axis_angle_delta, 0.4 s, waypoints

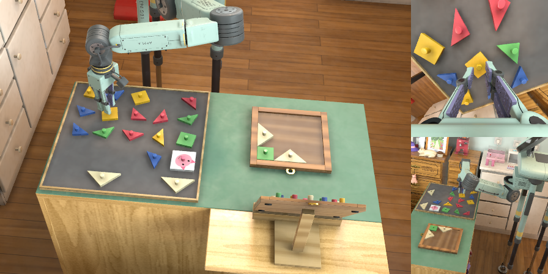R 594 -169 798, 0 0 -100, 89 -45 0, 24. Base. Camera 1782 208 2022, -66 -4 -75, -9 100 3

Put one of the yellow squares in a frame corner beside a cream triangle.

position: 0.1 0.3 -2.0; rotation: 0.23 0.20 -0.95 0.3; gripper: 0.0
base: 0.0 0.0 0.0
